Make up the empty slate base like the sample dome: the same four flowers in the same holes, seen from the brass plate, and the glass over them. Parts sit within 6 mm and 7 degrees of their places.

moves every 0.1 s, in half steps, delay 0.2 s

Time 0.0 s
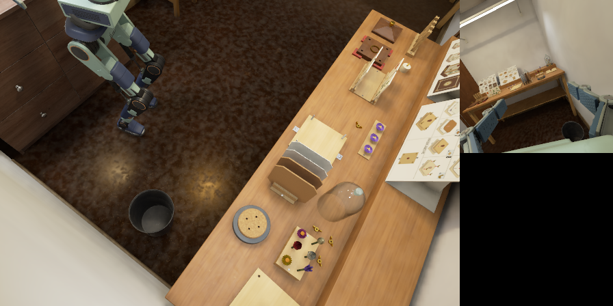C564 R339677442582507443443512419138e308644560

hold
B502499499
B508497497
B517495495
B526492492
B533490489
B540487487
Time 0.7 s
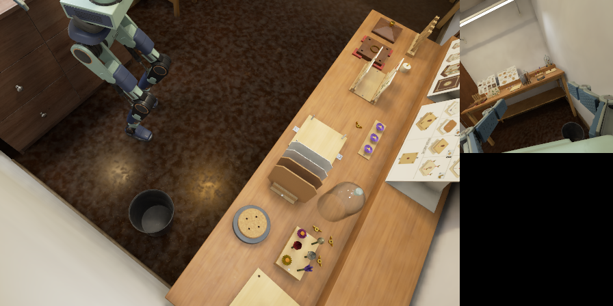C564 R343677439581507442442512420138e314644558

B546485486
B552483483
B557482481
B562480480
B565478479
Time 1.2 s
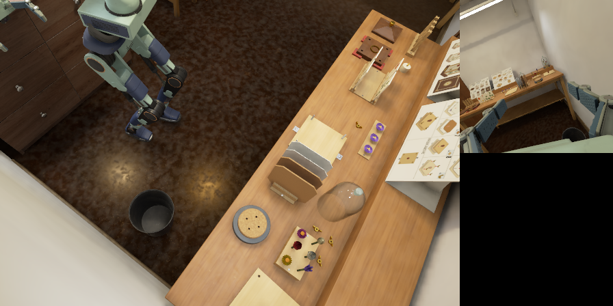C564 R361677427578507438437512423138e339644548

B565478479
B566478478
B566478479
B566478479
B564479479
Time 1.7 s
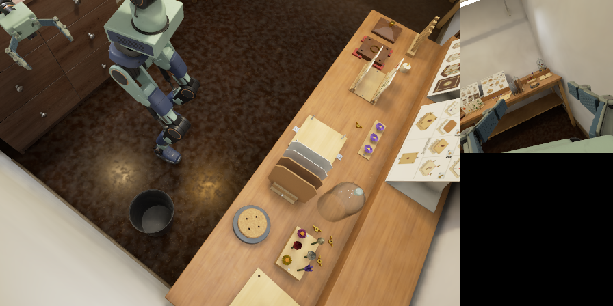C564 R384677409573507431431512428138e372644531

B560480480
B555482482
B550484484
B544486486
B538488488
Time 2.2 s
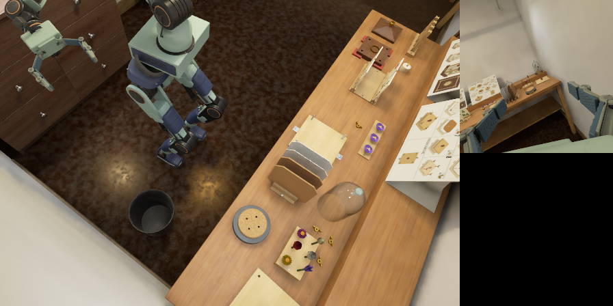C564 R403677391567507426426512434138e400644513

B530491490
B523493492
B514495495
B506498498
hold
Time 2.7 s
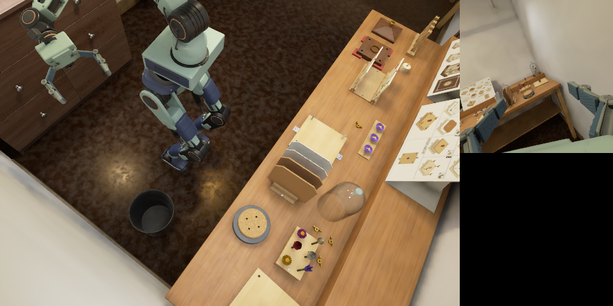C564 R412677382565507424424512436138e413644505

hold
hold
hold
hold
R512504490500500500460
R526506478500500500460
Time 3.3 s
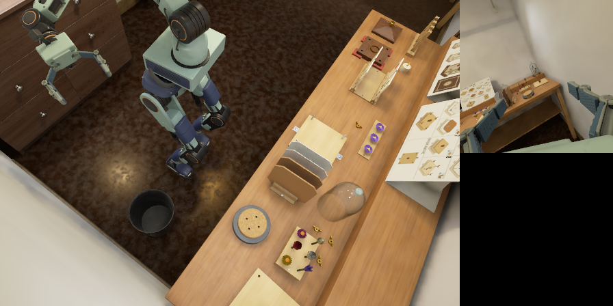C564 R412677382565507424424512436138e413644505

R543510459500500500460
R551516441500500500460
R553520425500500500460
R555520413502502502460
R555520407502502502460
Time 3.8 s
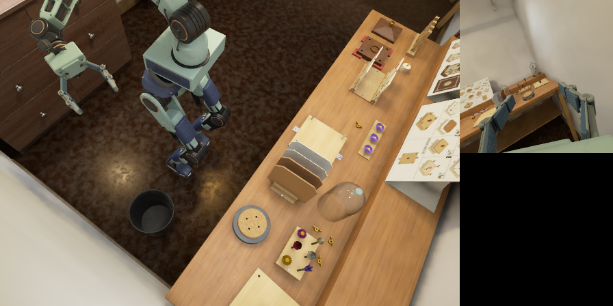C564 R422680371565506424424512436092e409646499

R557522405502502502468
R557522407502502502500
R557520409502502504500
R559520409504504504500
R563522411506504504500
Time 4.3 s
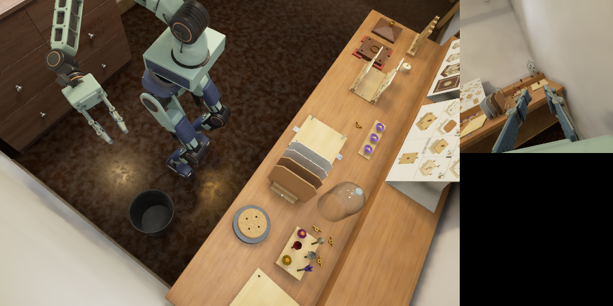C564 R438686346565508424424512436038e399650480

R567522415506504506500
R571520417506504508500
R577518423506504508500
R579518427508504508500
R583520433510504510500
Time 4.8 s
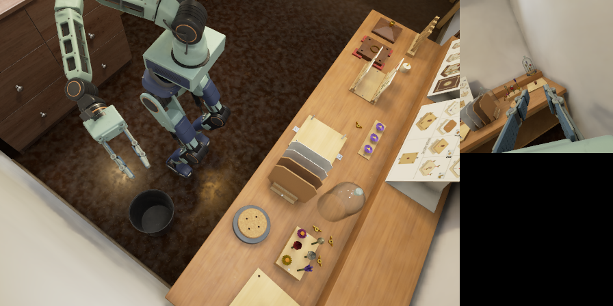C564 R457691323563515424422511438038e394654456

R589518437512506512500
R595518443512506512500
R597518451512506512500
R601518457514506514500
R602516463514506514500
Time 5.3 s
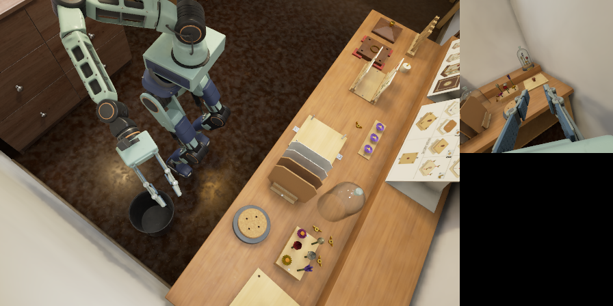C564 R481696307559528424419509442038e399652431

R606514469514506514500e565450405
R606514473514506514500e575444409
R610512479512506514500
R606514485512506512500
R608514491510506510500
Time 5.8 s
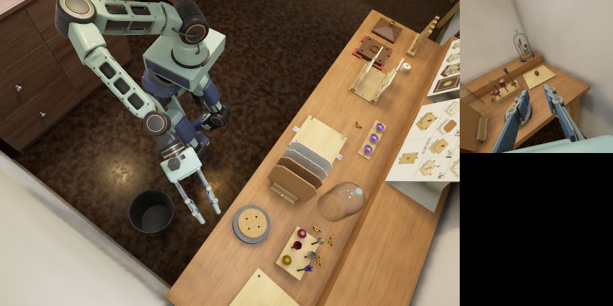C564 R509701298550544426416506446038e416641406

R608514495506506508500
R610516499504504508500
R610516501504504506500
R610516503502506504500
R606518501502506504500e593512445
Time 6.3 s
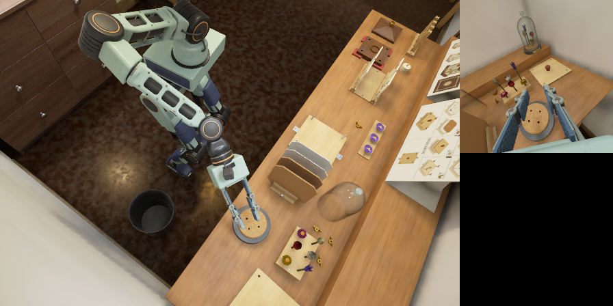C564 R539705297543554427413502451038e439639387

R596522497502504504500
R578522493502502504500
R550520491
R528516488502500502500
R510508490
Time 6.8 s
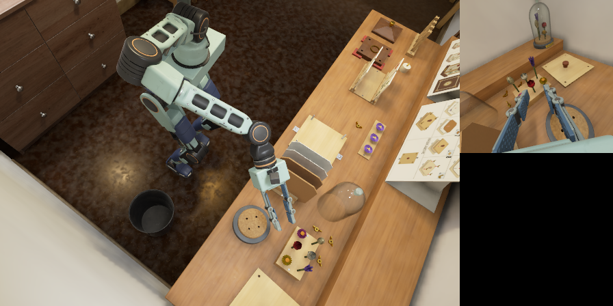C564 R564710296538557427411500454038e460643376

R504502496500500500500
hold
hold
hold
R506506492
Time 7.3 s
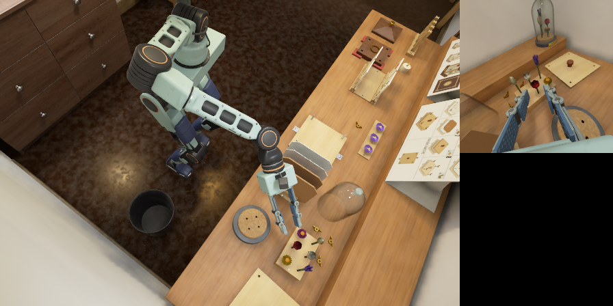C564 R567712295537557427411500454038e462644375

R512514482
R518526470
R522530462
R522530462
R518528466
R512522474e526512492
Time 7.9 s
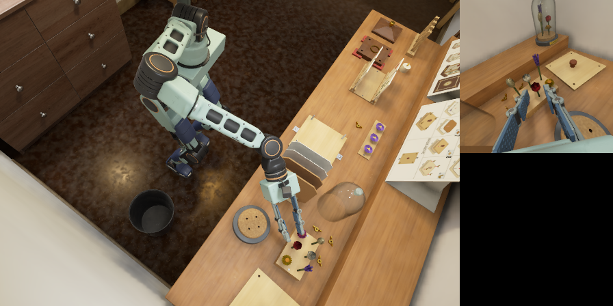C564 R571717288537558427411500454038e468651371

R510514482e524500496
R504506490e514498498
hold
hold
R500500500500500500483
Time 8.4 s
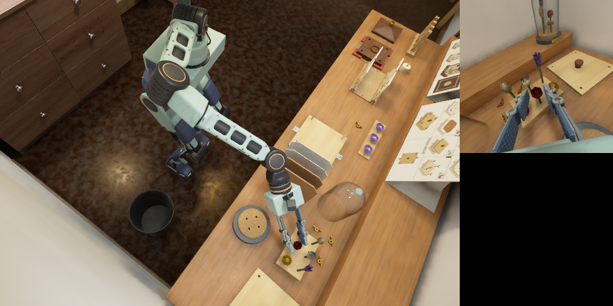C564 R574722283537557427411500454038e473652370

R500500500
hold
hold
hold
hold
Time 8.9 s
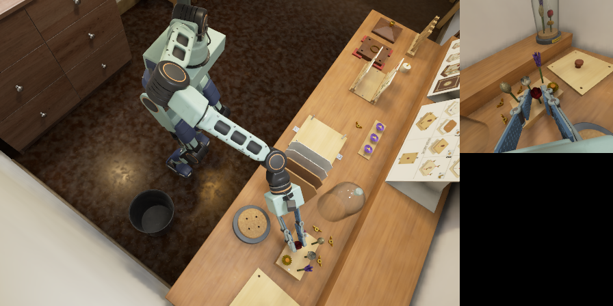C564 R574722283537557427411500454025e473652370

R500500500500500500494
hold
hold
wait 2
R500484500
R500466500
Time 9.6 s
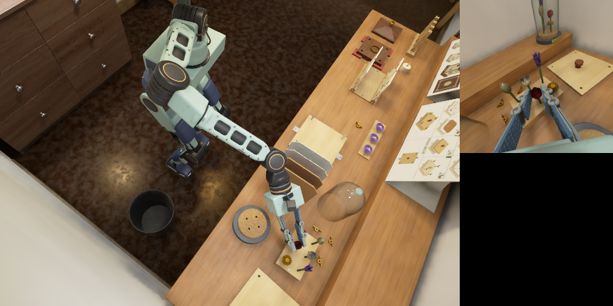C564 R574722283537557427411500454025e473652370

R500454500
R500454500
R494464502
R484478506
R466482514
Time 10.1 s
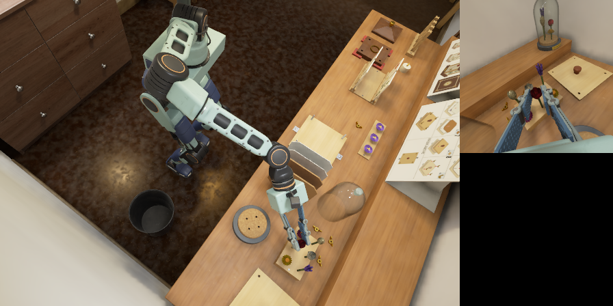C564 R573712283537558427411500454025e472646372

R446482521
R426480529e434464531
R410482535e423458541
R403488539
R405496539
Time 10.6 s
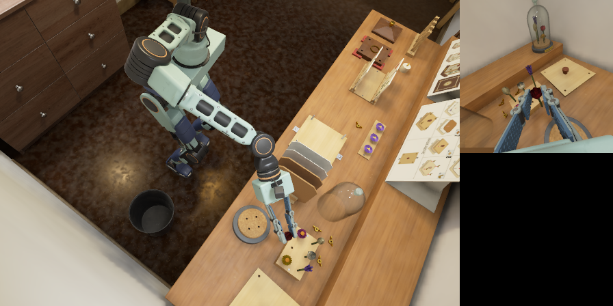C564 R557707289537557427411500454025e457638379

R422510535
R446520525
R472526514
R490526506
R498516502
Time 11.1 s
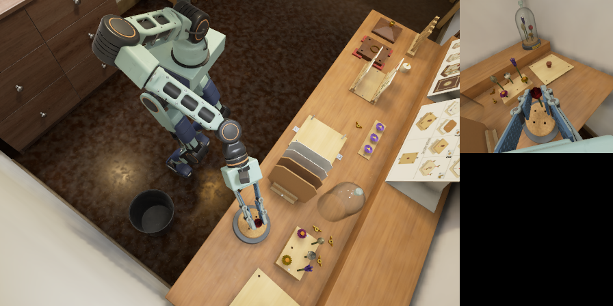C564 R539709297538557427411500454025e441637387

R500506500
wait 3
R500500500
R498504500
R498508500
R498510500
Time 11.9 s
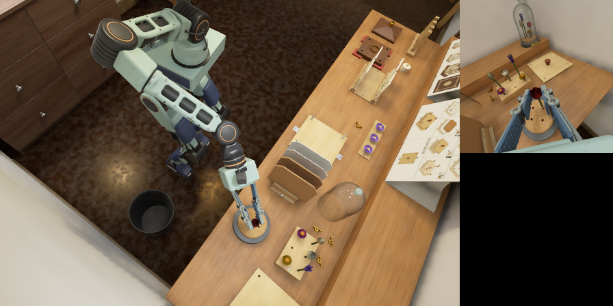C564 R539711297537557427411500454025e440638386

R498512500
R500512500
R500512500
R500512500
R500512500
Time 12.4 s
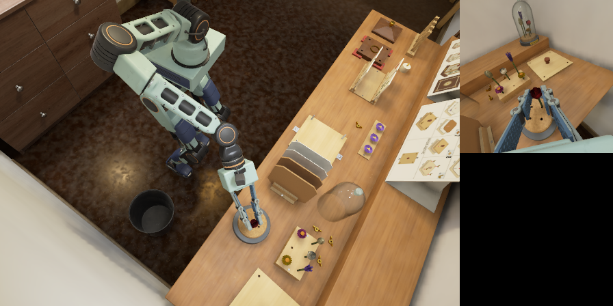C564 R539714297538557427411500454025e440641385

R500512500
R500512500
R500512500
R500512500
R500512500
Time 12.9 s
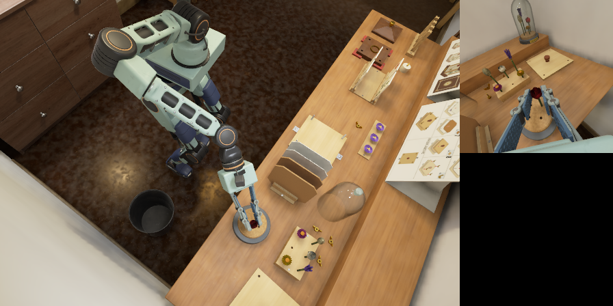C564 R539718297537557427411500454025e439644384

R500512500
R500510500
R500500500
hold
hold
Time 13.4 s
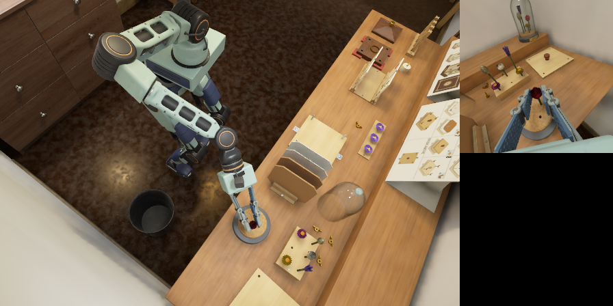C564 R539720297537557427411500454025e439646383

hold
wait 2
R500500500500500500510
R500500502500500500509
hold
hold
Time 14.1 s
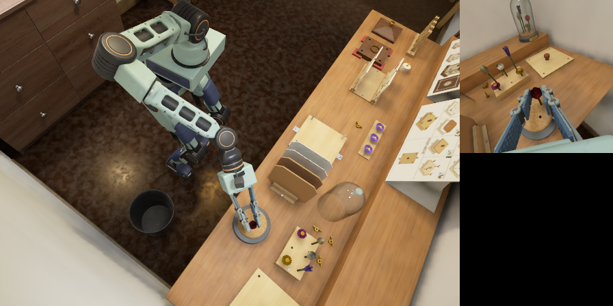C564 R539720297537557427411500454034e439646383

hold
hold
R498486498
R498472498
R500466500
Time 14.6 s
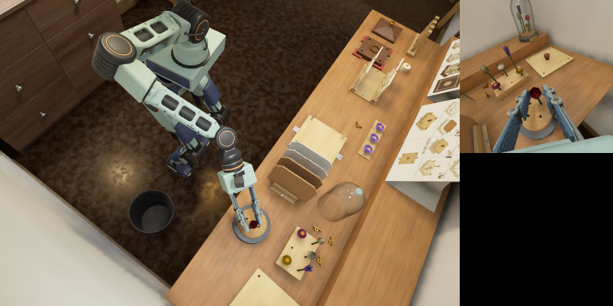C564 R538719297537557427411500454034e439645384

R502470500
R508482492500502500500
R518494482500504500500
R534504470500506500500
R548510463500508500508
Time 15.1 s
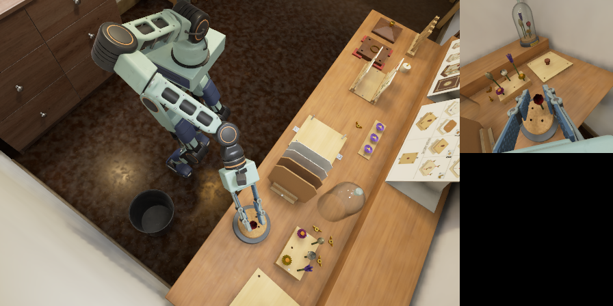C564 R540713295536557427410500456034e442640384

R565518455500514500500
R577526451500518500500
R575530461500516500500
R564530473498514500500e582532469
R544526485e562516483
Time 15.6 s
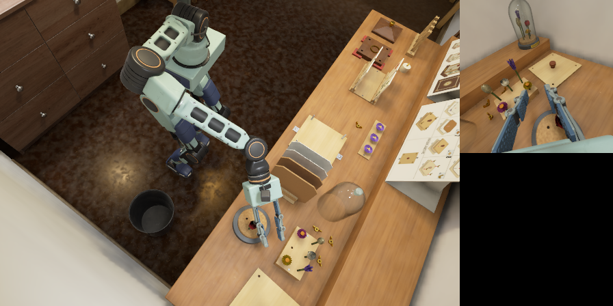C564 R557718284528558423406500466042e462649373

R526518490498504500500e538506492
R510508494
hold
hold
hold
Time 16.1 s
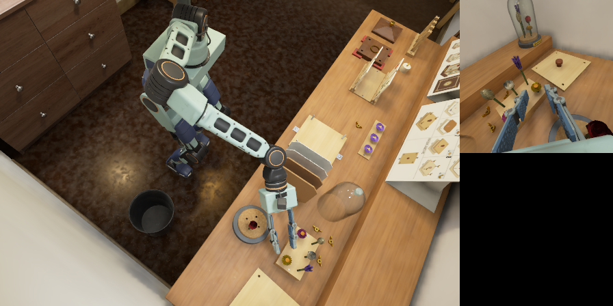C564 R564722282524557422404500471042e472651370

hold
R504508490
R508516480
R510524470
R510524466e530512494
R508522470e532504496
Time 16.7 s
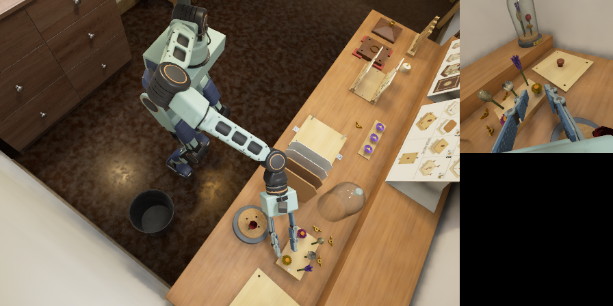C564 R566725278524557422404500471042e474655369

R506514480500500500500e522502498
R502508490e512502498
hold
R500500500
hold
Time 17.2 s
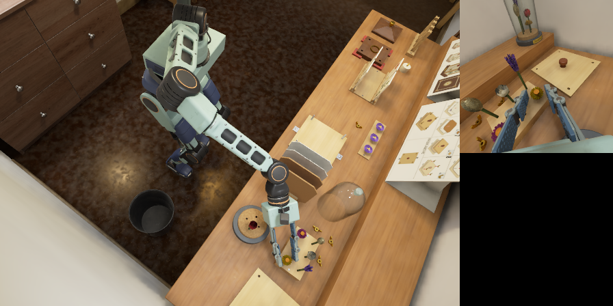C564 R567729273524557422404500471042e480655369

R500500500500500500484
hold
hold
hold
hold
hold
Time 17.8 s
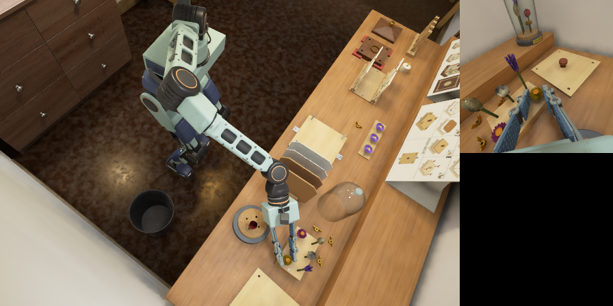C564 R567729273524557422404500471030e479655369

R500500500500500500493
R500500500500500500504
hold
hold
hold
hold
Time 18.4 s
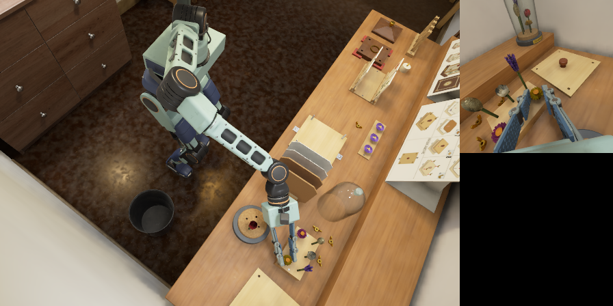C564 R567729273524557422404500471030e479655369

R500486500
R500470500
R500456500
R500450500
R498450508
R494454520e490458516
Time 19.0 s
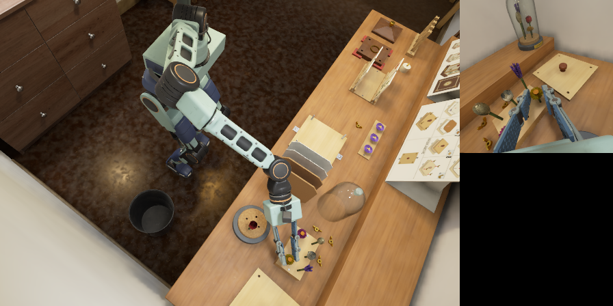C564 R567720273524557422404500471030e479651370

R483458540e476450522
R471460562
R455468573
R443476577
R431486573
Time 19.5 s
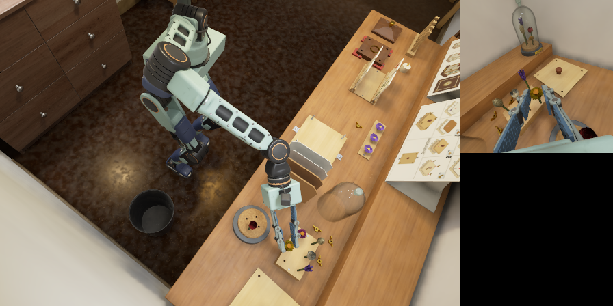C564 R561709286524557422405500470030e470638376

R425496569
R427510559e438472537
R431524551e444486531
R446538537e456506515
R462546523e468522502
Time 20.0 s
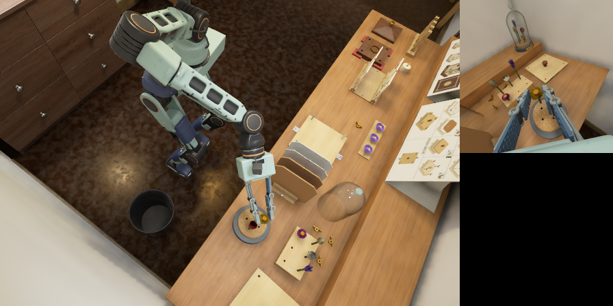C564 R542709303524557422405500470030e452629386

R484540508e484524492
R496530502e496520488
R500516500
R500506500
hold
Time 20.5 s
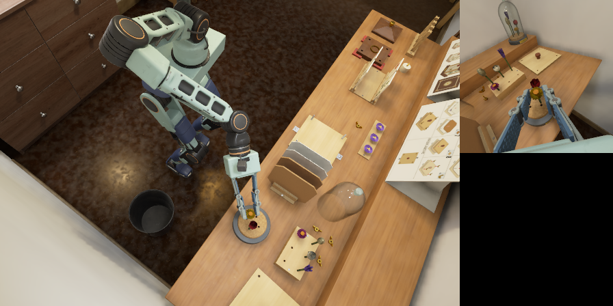C564 R537718306524557422404500470030e447634385

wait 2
R500502500
R502504500
R502508500
R502510500
R500510500
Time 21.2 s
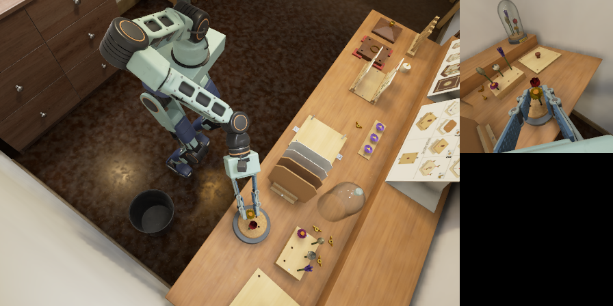C564 R537719306524557422404500470030e448635384

R500510500
R500512500
R500512500
R500512500
R500512500
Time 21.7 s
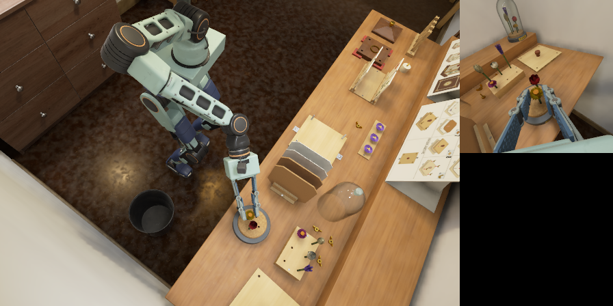C564 R537722306524557422404500470030e447638383

R500510500
R500510500
R500512500
R500512500
R500512500
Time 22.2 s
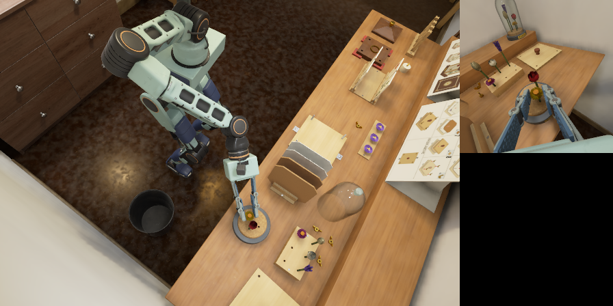C564 R537725306524557422404500471030e447640381

R500512500
R500500500
hold
hold
hold
